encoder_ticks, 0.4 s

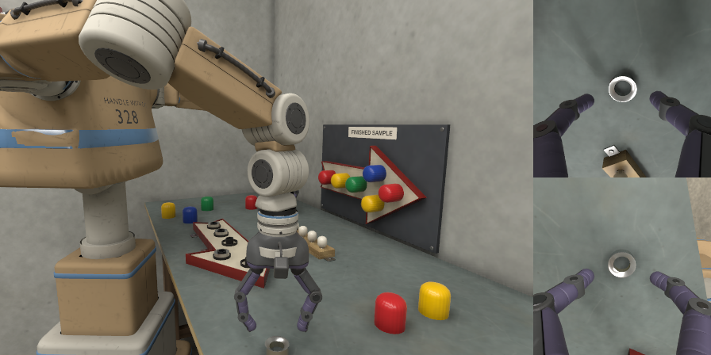R joints 93 35 -120 81 -61 6 -43, 429 -328 50, 0 0 -100, -100 0 0, 62, tips 0 -40 146, 0 39 146. L joints 90 38 -124 56 -61 18 -67, 457 449 49, 0 0 -100, 100 0 0, 62, tips 0 39 146, 0 -40 147. Torso joints 558. Base. Camera 421 -789 351, -2 99 -16, 100 2 0
3101,2443,681,2971,1349,2115,1562,62,0,-40,146,0,39,146,3075,2485,641,2688,1358,2251,1283,62,0,39,146,0,-40,147,558,0,0,2048

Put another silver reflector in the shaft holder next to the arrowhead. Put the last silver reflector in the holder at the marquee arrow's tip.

3053,2428,672,2929,1390,2101,1545,48,0,-31,146,0,32,146,3024,2459,626,2637,1408,2263,1284,48,0,31,146,0,-32,147,558,0,0,2048
